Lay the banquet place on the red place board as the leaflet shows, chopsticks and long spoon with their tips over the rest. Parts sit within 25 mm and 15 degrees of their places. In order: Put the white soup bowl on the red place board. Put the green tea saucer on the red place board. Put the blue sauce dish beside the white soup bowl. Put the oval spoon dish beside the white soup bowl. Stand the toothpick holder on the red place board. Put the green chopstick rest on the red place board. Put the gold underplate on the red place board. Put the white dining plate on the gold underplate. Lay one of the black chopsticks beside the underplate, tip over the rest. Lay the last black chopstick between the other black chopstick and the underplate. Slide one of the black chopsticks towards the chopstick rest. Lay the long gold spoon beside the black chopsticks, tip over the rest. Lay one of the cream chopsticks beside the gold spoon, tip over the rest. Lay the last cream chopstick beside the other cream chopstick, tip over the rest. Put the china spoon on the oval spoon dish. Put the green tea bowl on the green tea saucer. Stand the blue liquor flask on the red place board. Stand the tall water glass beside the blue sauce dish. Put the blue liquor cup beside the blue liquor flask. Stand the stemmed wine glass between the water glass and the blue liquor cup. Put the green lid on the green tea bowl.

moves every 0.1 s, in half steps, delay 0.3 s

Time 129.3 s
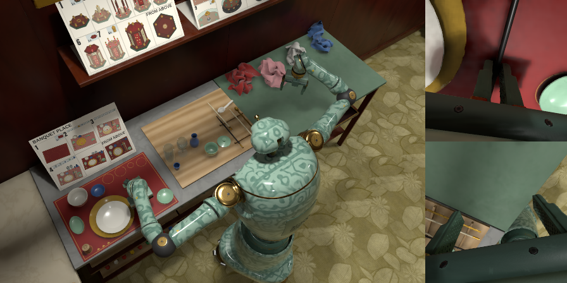C557 R614853555500600500597500476099e673830527 L427906415496600506582500557010e464844348

L502474500
L508448504
L530438522
L555442541498500498540
L573452553498500498540
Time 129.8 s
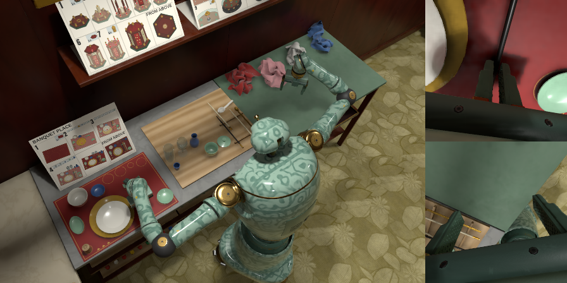C557 R614853555500600500597500476099e673830527 L428900416496600506582500557010e464844348

L581462559498500498540
L585468561498500498518
L587474561
L589478563e463478559
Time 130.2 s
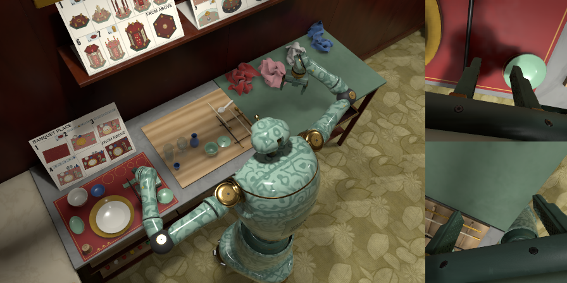C557 R614853555500600500597500476099e673830527 L442890426496600505582501557051e460841353

L589480563500500496500e463470571
L589482563e465464579
L589484563e469462589
L589486563498500498500
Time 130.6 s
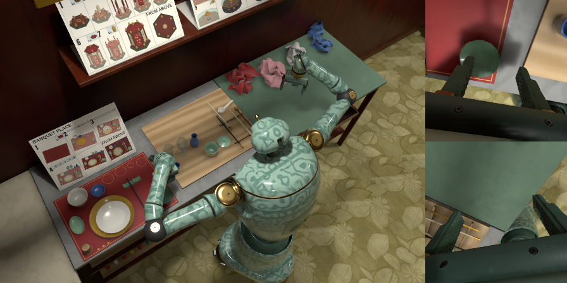C557 R614853555500600500597500476099e673830527 L458885438496600504582501557060e455839361

L591488563
L591490563
L591492565
L591494565500500496500
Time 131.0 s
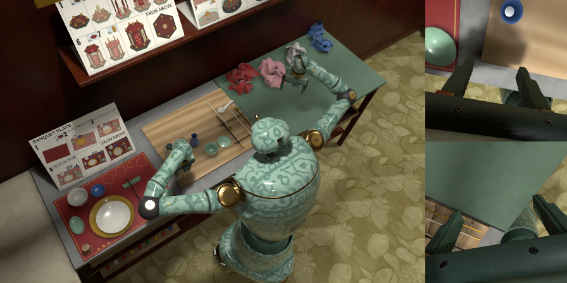C557 R614853555500600500597500476099e673830527 L477882451497600503582501557060e448830381

L589496563
L591498563
L591498565500502498500
L589502565
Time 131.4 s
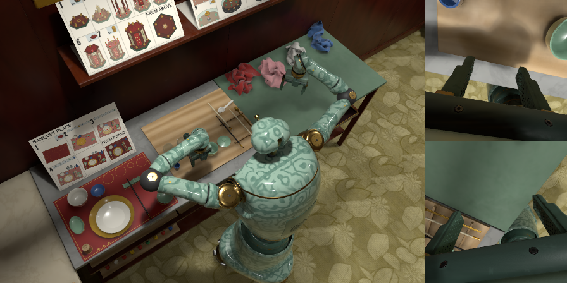C557 R614853555500600500597500476099e673830527 L499880466498600502582501557060e450820413

L591504565500500498500
L591508563
L589512563
L589516563500500496500e567516583
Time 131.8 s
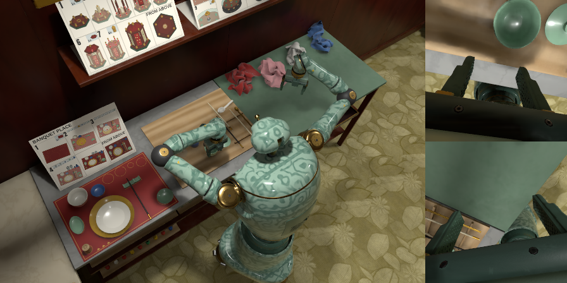C557 R614853555500600500597500476099e673830527 L516881478498600501582501557060e458816432

L587522563e569524577
L583532559e571526569
L575538551e567532559
L557538537
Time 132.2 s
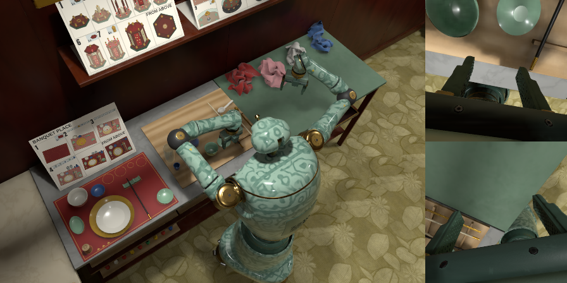C557 R614853555500600500597500476099e673830527 L537884493499600499582501557060e477817456

L536532523
L516518512
hold
hold
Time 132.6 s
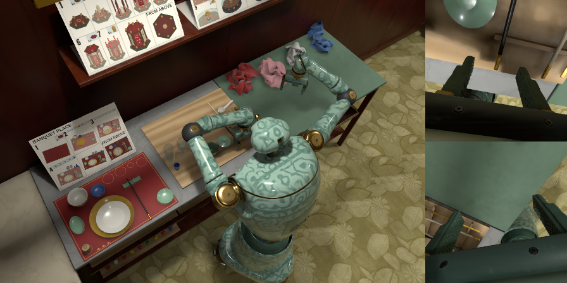C557 R614853555500600500597500476099e673830527 L550892501500600499582501557060e488823466

L500500500
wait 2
L496512498500500500464
L494526496
L494528496500498500500
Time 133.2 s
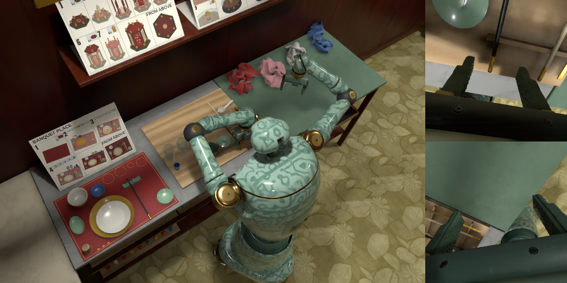C557 R614853555500600500597500476099e673830527 L550893502500600500582500557060e489824466

L496524496
L498520496
L498518498
hold
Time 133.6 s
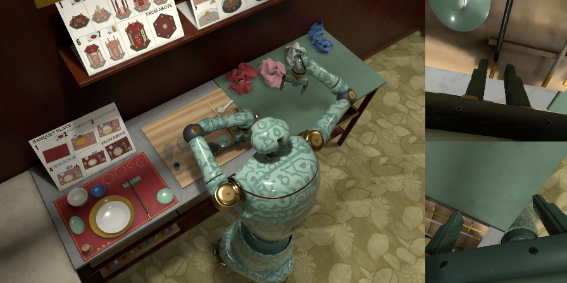C557 R614853555500600500597500476099e673830527 L549897501500600500582500557024e488826466

hold
L500500500
L500500500500500500476
hold
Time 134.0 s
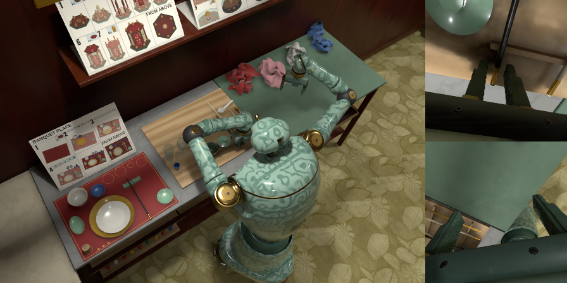C557 R614853555500600500597500476099e673830527 L549901501500600500582500558024e488829467

hold
hold
hold
hold
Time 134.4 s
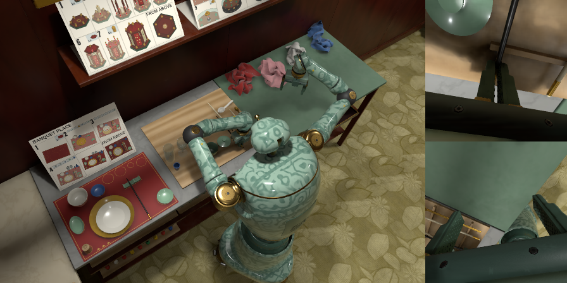C557 R614853555500600500597500476099e673830527 L549901501500600500582500558006e488829467

L496474494
L490448490
L474430476
L459424463
L445430451500502500500
L435440443e439462435
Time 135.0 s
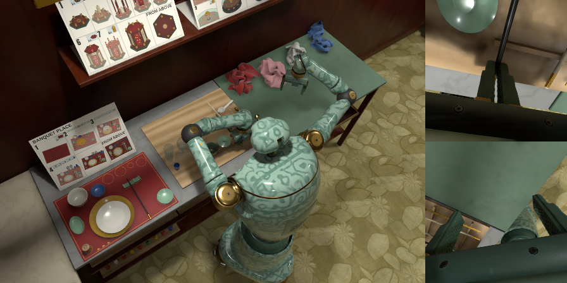C557 R614853555500600500597500476099e673830527 L546892499500600500582500558006e484822463

L429448437500502502500e435472427
L427456433
L425464431
L423468431498502502500
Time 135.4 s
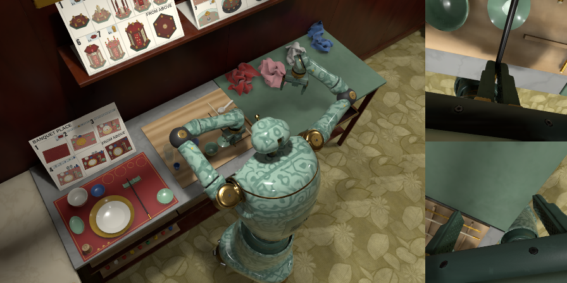C557 R614853555500600500597500476099e673830527 L535880489500600501582499557006e475814453

L423474431
L423478431
L421482429500502502500
L419486429
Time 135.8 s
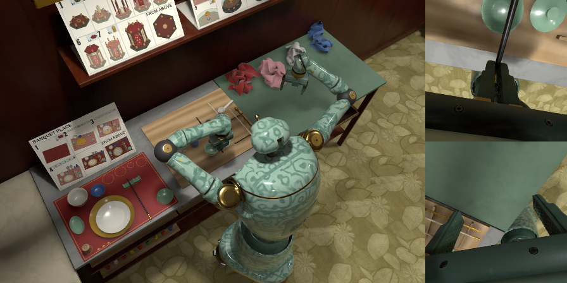C557 R614853555500600500597500476099e673830527 L518872475500600502583499556006e461810434

L419490429e470534382
L419492427498502502500
L419496427
L421500429500502502500
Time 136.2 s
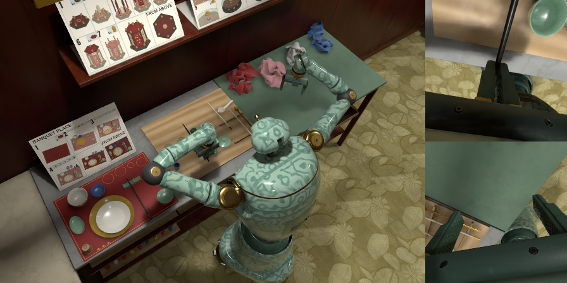C557 R614853555500600500597500476099e673830527 L501868460499600503584499555006e452812410

L419502429
L421506427498502502500
L421510429
L419512429500502502500
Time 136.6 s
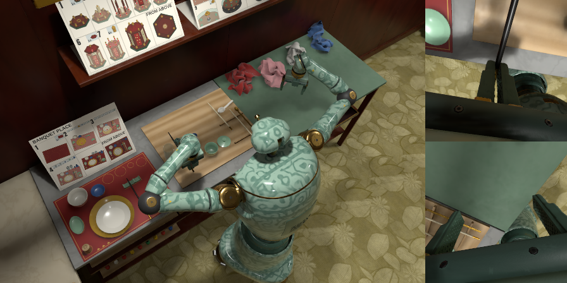C557 R614853555500600500597500476099e673830527 L483868445499600504584499553006e449822383

L419516429
L421522429
L421528429498502504500
L423532431e543546449
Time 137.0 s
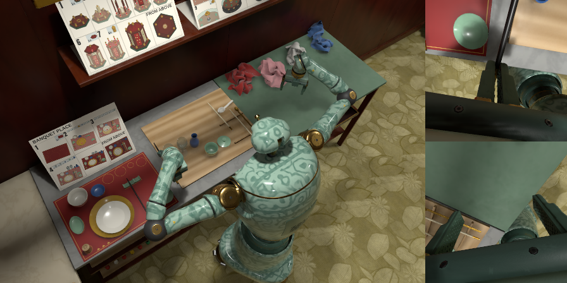C557 R614853555500600500597500476099e673830527 L466870430499600505585498552006e455835361

L425538433500500502500e539550461
L425544435500500502500
L431554437500502502500
L435562441
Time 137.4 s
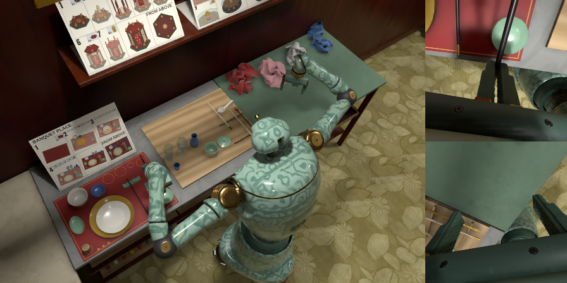C557 R614853555500600500597500476099e673830527 L447877414498600506586499551006e466848346

L443570449e526550490
L453574457500502504500e524550494
L470562470e518532496
L482546480e512510494
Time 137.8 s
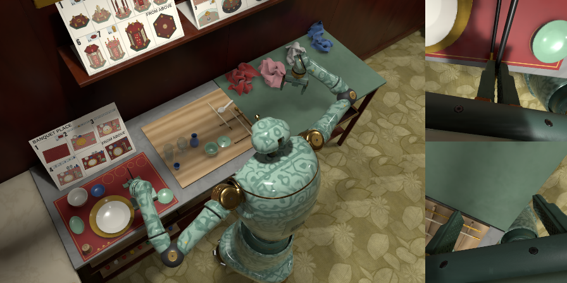C557 R614853555500600500597500476099e673830527 L434888403498600506586499551006e472854342

L492524490
hold
hold
hold
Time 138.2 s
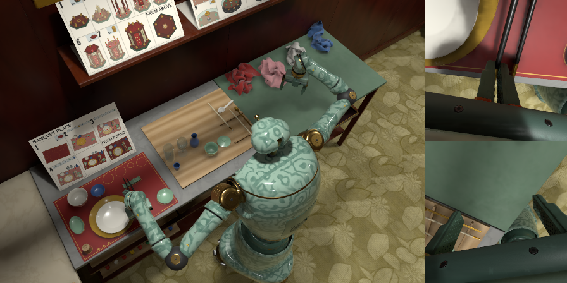C557 R614853555500600500597500476099e673830527 L428900398497600506587500550006e476861340

L504508502
L508516506
L508518504
L504518502
L500516500
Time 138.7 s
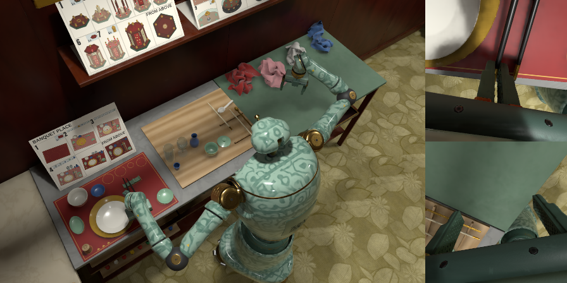C557 R614853555500600500597500476099e673830527 L428901398496600506587500550006e476861340

L500512498
L500506498e500492498
L500502500500500500510e498484496
L500500500498500500504e498492498
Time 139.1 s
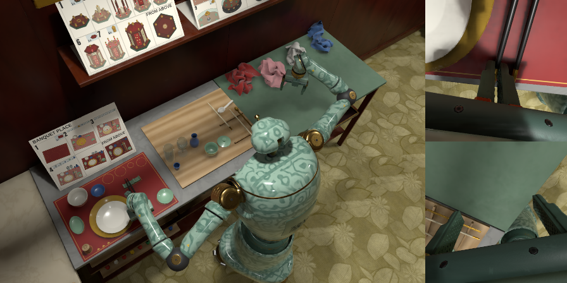C557 R614853555500600500597500476099e673830527 L429905399497600506587500550006e477862340

hold
hold
hold
hold
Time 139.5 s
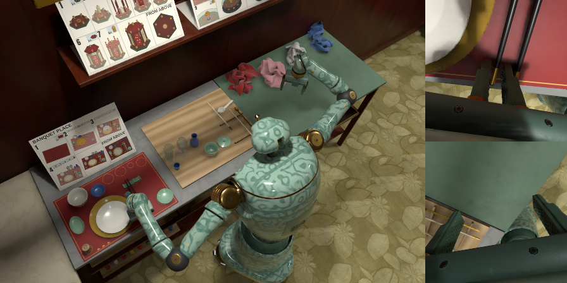C557 R614853555500600500597500476099e673830527 L429906399497600506587500550016e476861340

hold
hold
L500498498500500500491
hold
L502500500
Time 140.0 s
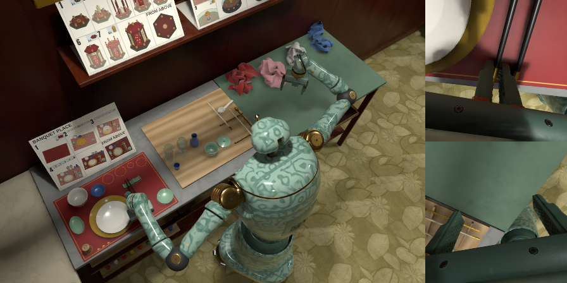C557 R614853555500600500597500476099e673830527 L429906399497600505587500550010e476861340

hold
L500496500
L498490502
L494488504
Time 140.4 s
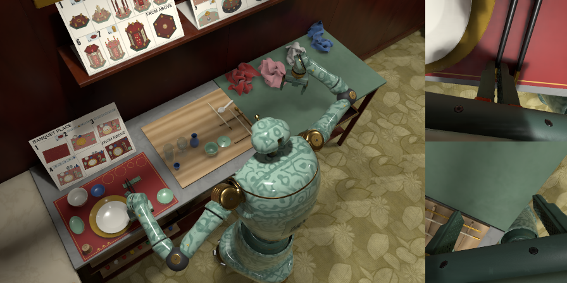C557 R614853555500600500597500476099e673830527 L429906399497600505587500550006e476861340

L490490510500498500500
L486496512
L486502514
L490506510
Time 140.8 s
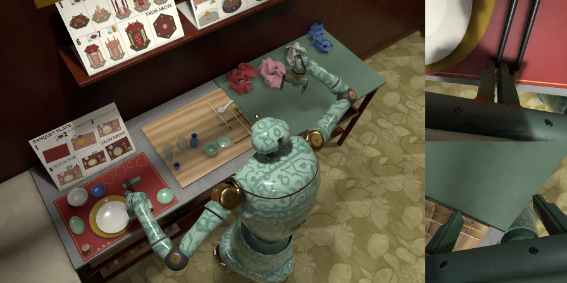C557 R614853555500600500597500476099e673830527 L429905399497600505587500550006e475860340

L494508506
L498508500
L500504500502498500500e500492498
L502502500500498500510e500488496
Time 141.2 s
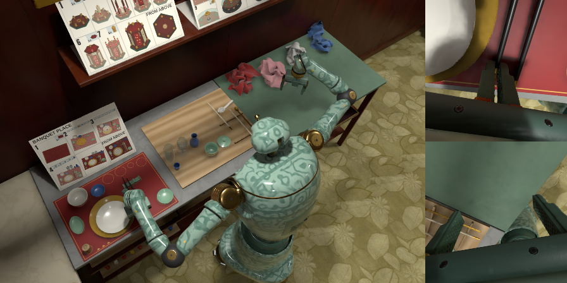C557 R614853555500600500597500476099e673830527 L426905402497600505586500551006e472857342

L502500498500500500504
L500500498
hold
hold
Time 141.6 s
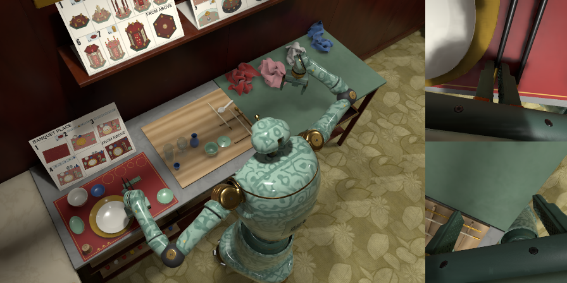C557 R614853555500600500597500476099e673830527 L426906402497600506586500551016e472856342

hold
L500488500
L502478500500500500506
L512472502500496500500
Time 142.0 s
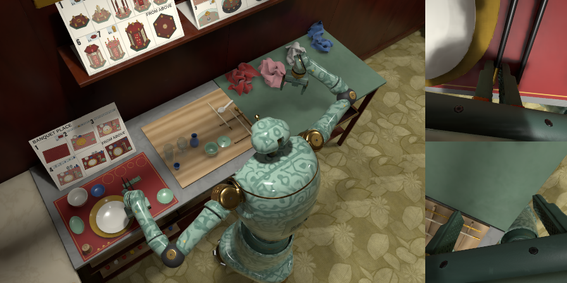C557 R614853555500600500597500476099e673830527 L426906402497600506586500551010e472856342

L522472502498494500508
L534480501498492500500
L538488503500490500500e512504492
L532494501500490498500e510508494
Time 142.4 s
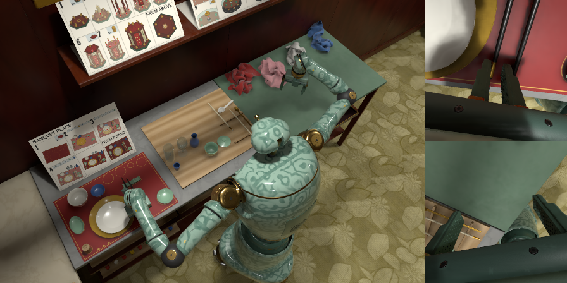C557 R614853555500600500597500476099e673830527 L427902403496600506585500553024e472855341

L522498502500494498500
hold
L504500500
hold
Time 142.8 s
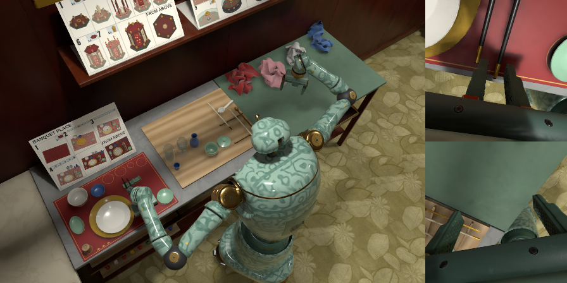C557 R614853555500600500597500476099e673830527 L434899403496600505581500558024e474855340

hold
L500512498
L500524498500500500497
L500526498
L500522498
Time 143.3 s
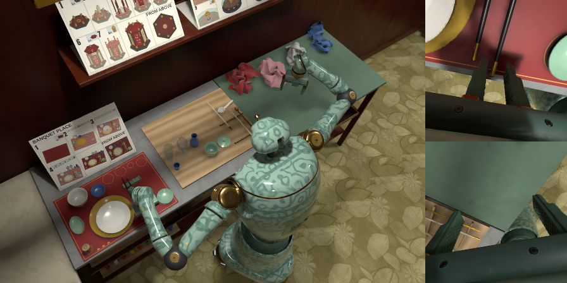C557 R614853555500600500597500476099e673830527 L435900403497600505581500559024e475855339

L500516500
L500510500
hold
hold
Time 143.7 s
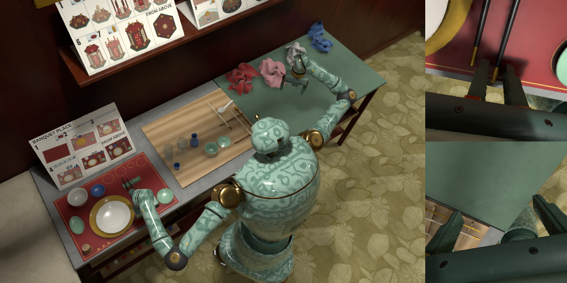C557 R614853555500600500597500476099e673830527 L435905403497600505581500559021e475856339

L502498498500500500479
hold
L500500500
hold
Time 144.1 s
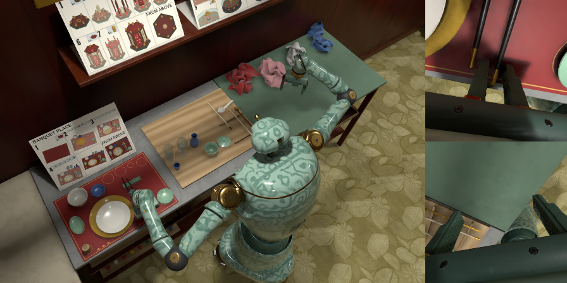C557 R614853555500600500597500476099e673830527 L435906403497600505581500559010e476857339

hold
L498494502
L496490502
L492488506
L486492510500500502500e488502510
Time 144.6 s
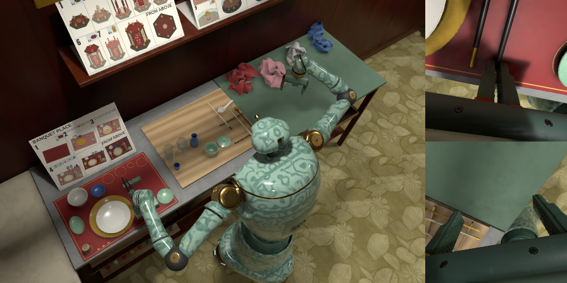C557 R614853555500600500597500476099e673830527 L435906403497600505581500559006e476857339

L484498512e486500512
L484504512
L490508508502502500500
L496508504
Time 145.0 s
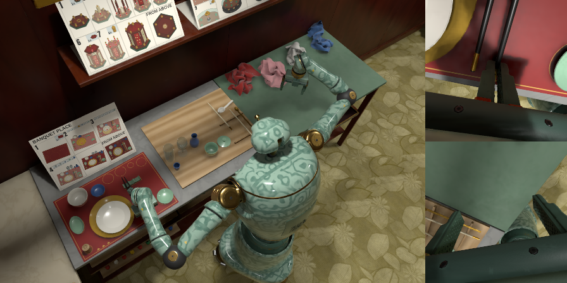C557 R614853555500600500597500476099e673830527 L433904405496600505581500559006e474856340

L500506500
L500502498500500500510
L500502498500500500504
hold
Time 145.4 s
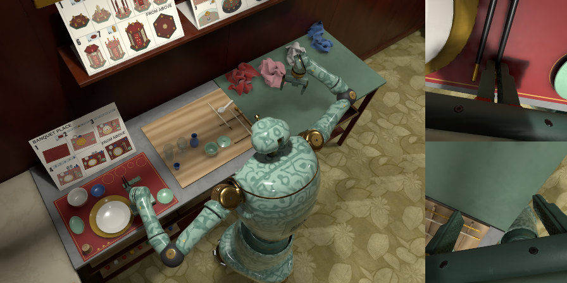C557 R614853555500600500597500476099e673830527 L431906406496600505582500558006e472855342

hold
L502498500
hold
hold
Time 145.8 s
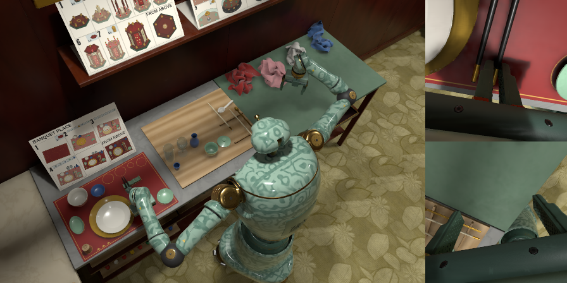C557 R614853555500600500597500476099e673830527 L431906406496600505582500558010e472855342

hold
L502474504
L508448510500498500500
L522432526e484480510
L537428543500498500540e474476520
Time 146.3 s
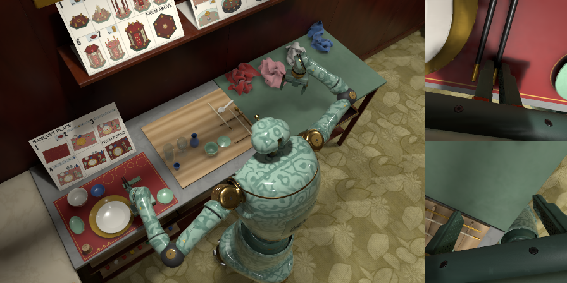C557 R614853555500600500597500476099e673830527 L431906406496600505582500558010e472855342

L547434559498496500540e464466529
L555446567498496498540
L561458575500496498515
L565466577500494498500
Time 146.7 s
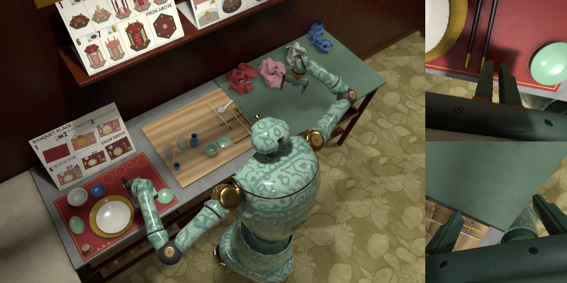C557 R614853555500600500597500476099e673830527 L436893411496600506581500559014e469851344

L567474579500494498500
L567480581500496498500
L567482581500496498500
Re500500498 L567484581500494498500e465444591
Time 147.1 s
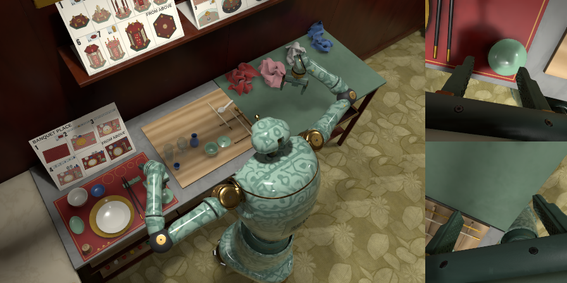C557 R614853555500600500597500476099e673830527 L448883427496600504578501562060e459842354

L567486581500494498500
L567486581500496498500
L567490579500496498500
L561490575502496498500
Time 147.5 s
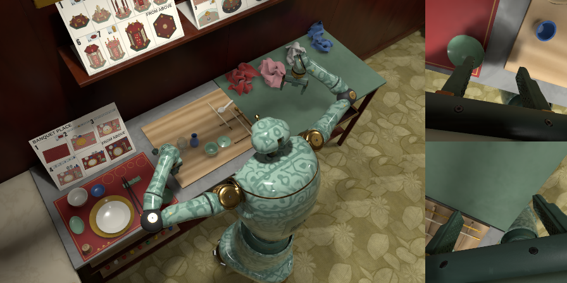C557 R614853555500600500597500476099e673830527 L463879444496600503576501565060e451831372

L547492557502496498500
L533494539
L518496520
L506498506
